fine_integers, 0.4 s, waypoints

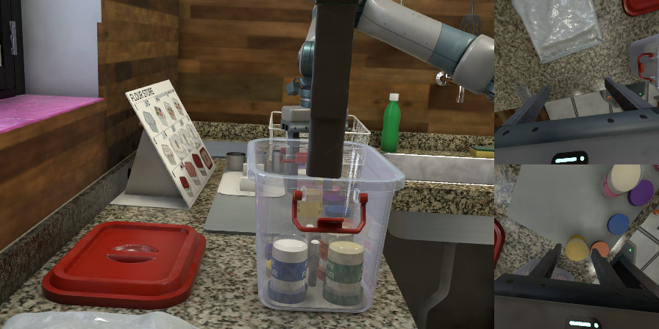R 499 -77 100, 0 0 -100, -88 -47 0, 70. L 481 556 310, 0 0 -100, 0 -100 0, 128. Base. Camera 485 1005 392, 13 -96 -23, -99 -14 4
49864,-7694,10047,26929,-16089,17,6981,48060,55570,30978,31395,15,-24,12800,0,0,0

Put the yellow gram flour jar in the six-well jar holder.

49828,-7680,10224,26987,-16120,-33,4881,48063,55567,30976,31397,15,-29,12800,1,17,2
